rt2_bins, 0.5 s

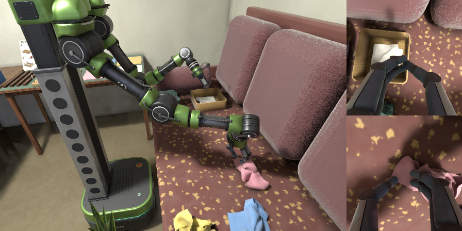R 690 -377 741, 23 2 -97, 55 -82 12, 24, tips 0 -22 145, 12 20 147, -12 19 147. L 670 123 881, 52 0 -85, 1 -100 0, 0, tips 0 6 144, 12 -3 146, -12 -2 146. Base. Camera 322 -1043 1454, 9 83 -55, 99 -14 -5

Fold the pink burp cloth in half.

0 128 129 119 132 123 127 206 128 129 128 128 126 128 128 128 128 128 128 128 128 128 128 255 128 128 128 128 128 128 128 128 128 128 128 128
